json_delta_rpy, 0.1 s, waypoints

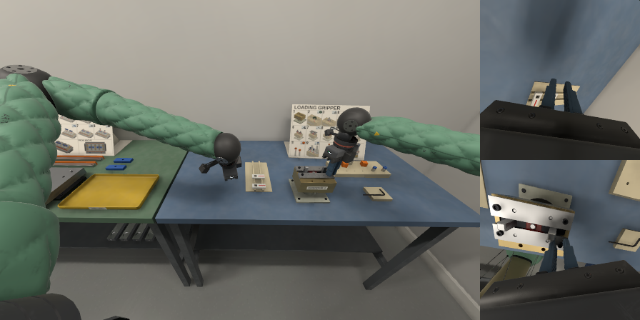R 701 -220 130, 0 0 -100, 60 -80 0, 13. L 627 173 114, 49 11 -87, 79 38 49, 15. Base. Camera 148 19 537, 79 19 -58, 23 -97 0

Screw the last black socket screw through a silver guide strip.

{"right": {"position": {"x": 0.0, "y": -0.4, "z": 0.6}, "rotation": {"roll": 0.2, "pitch": 0.1, "yaw": -0.3}, "grip": 0.00}, "left": {"position": {"x": 0.1, "y": -0.5, "z": 0.0}}, "base": {"forward": -0.1, "left": 0.5, "turn_left": 0.0}}
